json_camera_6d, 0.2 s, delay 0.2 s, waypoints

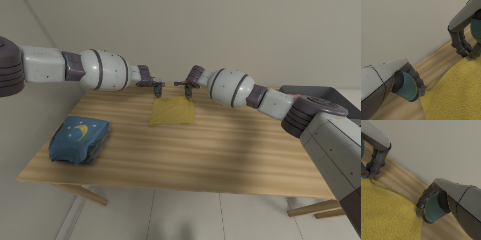R 52 -156 894, 0 62 78, -2 -78 62, 0, tips 24 50 152, 30 72 155, 6 67 153. L -145 -164 896, 0 60 80, -14 79 -60, 0, tips 21 -51 153, 30 -63 154, 6 -63 155. Base. Head 0 49. Camera 1395, 0 -66 -75
{"right": {"position": [0.052, -0.156, 0.894], "rotation": [-1.000, 0.012, -0.014, -0.018, -0.782, 0.624], "gripper": 0.000, "thumb": [0.024, 0.050, 0.152], "index": [0.030, 0.072, 0.155], "middle": [0.006, 0.067, 0.153]}, "left": {"position": [-0.145, -0.164, 0.896], "rotation": [0.990, 0.109, -0.087, -0.140, 0.790, -0.597], "gripper": 0.000, "thumb": [0.021, -0.051, 0.153], "index": [0.030, -0.063, 0.154], "middle": [0.006, -0.063, 0.155]}, "base": [0.000, 0.000, 0.000], "head": [-0.001, 0.851]}

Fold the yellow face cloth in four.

{"right": {"position": [0.053, -0.154, 0.890], "rotation": [-1.000, 0.012, -0.015, -0.019, -0.781, 0.624], "gripper": 0.000, "thumb": [0.025, 0.074, 0.142], "index": [0.029, 0.053, 0.147], "middle": [0.007, 0.060, 0.150]}, "left": {"position": [-0.145, -0.164, 0.897], "rotation": [0.990, 0.109, -0.086, -0.139, 0.790, -0.597], "gripper": 0.000, "thumb": [0.025, -0.078, 0.141], "index": [0.029, -0.045, 0.146], "middle": [0.006, -0.051, 0.149]}, "base": [0.000, 0.000, 0.000], "head": [-0.010, 0.850]}
